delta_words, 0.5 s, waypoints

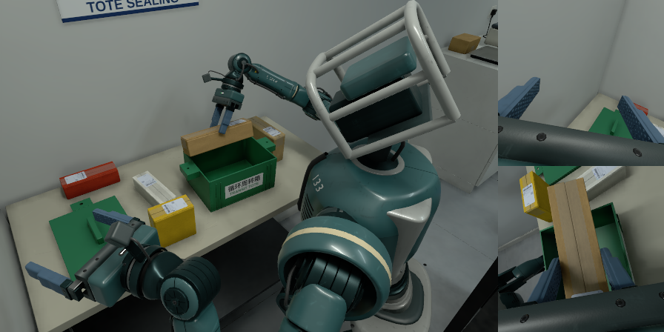R -82 557 933, -30 81 -50, -51 30 80, 54. L -253 405 341, -91 7 40, 41 4 91, 110. Base. Camera 763, 2 60 80, 100 -3 0

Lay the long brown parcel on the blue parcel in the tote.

R right 58 down 9 near 54 tipaway 1 tipright 5 close 3 L right 0 B500500500
